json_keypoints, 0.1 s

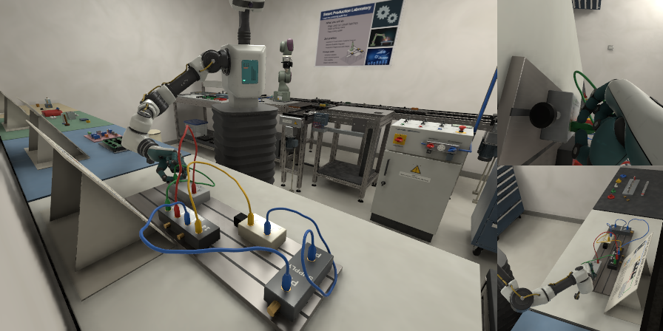R 499 -429 56, 82 4 -57, 7 98 16, 1, tips 13 35 107, 19 58 110, 7 45 63, -10 43 56, -22 42 51. Base. Camera 1204 -455 385, -86 34 -38, 36 93 0
{"arm": {"points": [401.1, -432.9, 124.4, 498.7, -439.0, 54.0, 500.1, -418.1, 57.4], "thumb": [13.3, 35.2, 107.1], "index": [18.8, 57.6, 109.8], "middle": [6.6, 45.2, 63.0], "ring": [-10.0, 43.1, 56.2], "little": [-21.8, 41.9, 50.7]}, "base": [0.0, 0.0, 0.000]}

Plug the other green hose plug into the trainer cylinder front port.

{"arm": {"points": [400.2, -433.1, 126.2, 497.4, -445.1, 54.9, 499.7, -412.4, 60.2], "thumb": [15.3, 19.2, 116.1], "index": [15.8, 74.6, 116.8], "middle": [6.6, 44.2, 68.9], "ring": [-10.0, 39.1, 61.2], "little": [-20.8, 39.9, 56.7]}, "base": [-0.2, -0.1, 0.000]}
